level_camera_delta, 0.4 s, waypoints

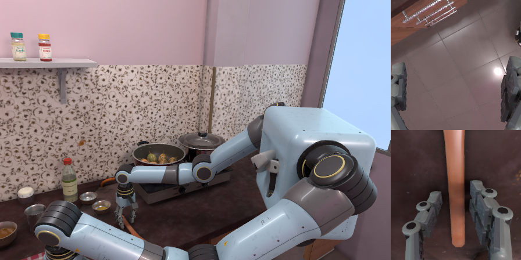R -248 773 1006, 1 100 0, -80 0 -61, 36. L -264 580 513, -9 96 25, 99 8 7, 104. Camera 782, 2 32 95, 100 -6 0

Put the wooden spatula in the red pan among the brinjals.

R499500500500500500464 L500500500
